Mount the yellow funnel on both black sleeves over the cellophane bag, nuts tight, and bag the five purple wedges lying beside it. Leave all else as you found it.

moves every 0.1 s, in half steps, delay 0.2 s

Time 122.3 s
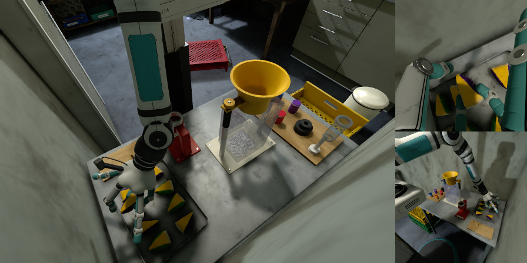C554 R444634288452575455554566552050t500467647i611464631m519527647r481526647l387463629e471501371

R570424550508478500500
R572428552506476500500
R572430552506476500500
R572430552506478500500
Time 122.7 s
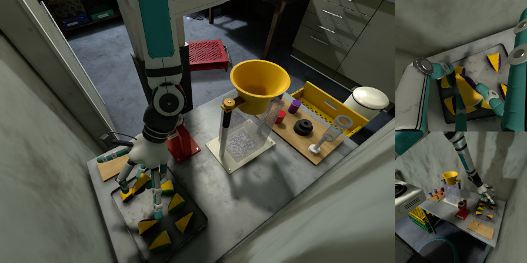C554 R460616299460578452545563564049t500467647i611464631m520526646r481526647l387463629e478478384

R572430552506478500500
R570430554504476498500
R570430554504476498500
R570430554502478500500r503500499
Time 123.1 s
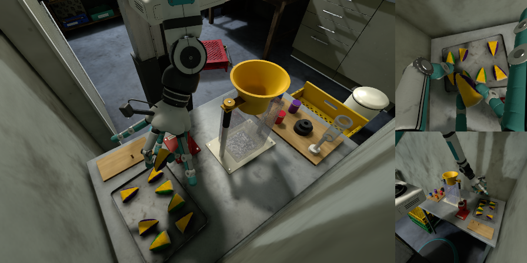C554 R474602308467580449535560572050t500467647i611464631m520526646r481526647l387463629e481467394

R572432552502478500500
R572432552500476498500m497500500
R570432554500476498500
R570432554500478498500
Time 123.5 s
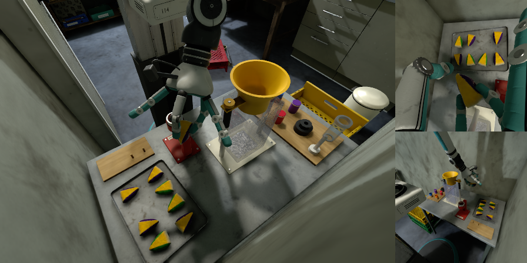C554 R490588320477580445522559578050t500467647i611464631m520526646r481527647l387463629e483455411

R570434554498478498500
R572438554498478498500
R576444556498480496500m496499499
R582458556498482496500
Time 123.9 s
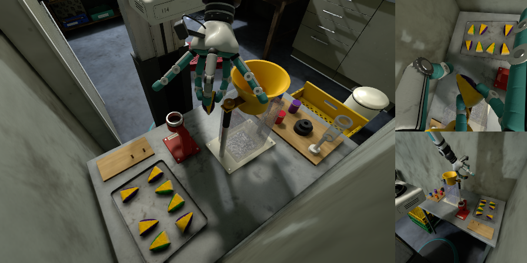C554 R506573331487580441509560579050t500467647i611464631m520527647r481527647l387463629e481447428

R586476558498484496500r503500499
R588496554498484494500
R582512548500484494500
R562528534500488496500
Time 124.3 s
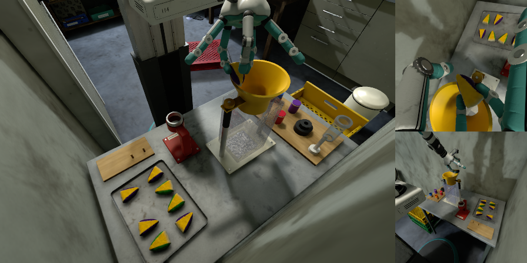C554 R526564345499579438499562579050t500467647i611464631m520527647r481527646l387463629e480444440

R542538516502490498500
R520546500m496499499
R504546492m496499498
R496530494
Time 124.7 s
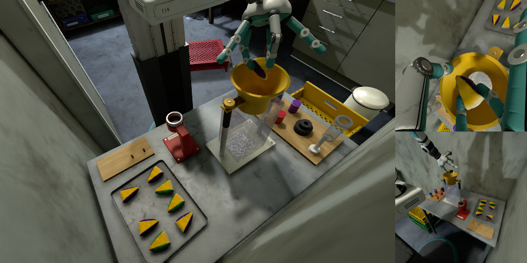C554 R539569351505579438493562578051t500467647i611464631m520527647r480527646l387463629e485445437

R496508498
hold
hold
Rm497500500
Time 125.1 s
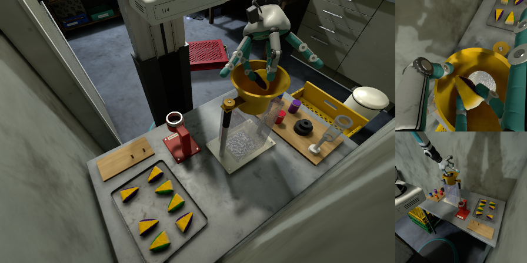C554 R540576350506579439493561579050t500467647i611464631m519526646r480527646l387463629e490448433

Rr504499499
R496498498
R494498498
hold
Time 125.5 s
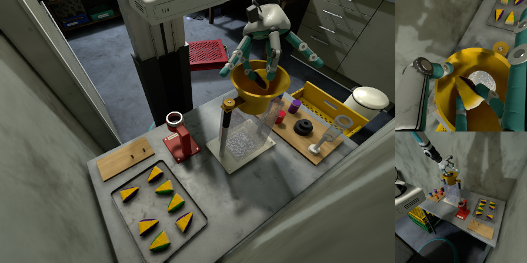C554 R540576350506579439493561579050t500467647i611464631m519527646r480527646l387463629e490448433

hold
Rr504499500
R496498500
hold
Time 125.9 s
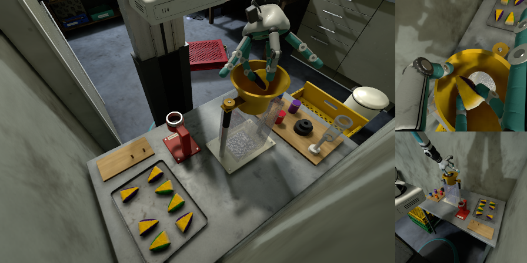C554 R539576349506579439493561579050t500467647i611464631m520527646r480527646l387463629e489448433

hold
hold
hold
Rm496499500
Rr503499499
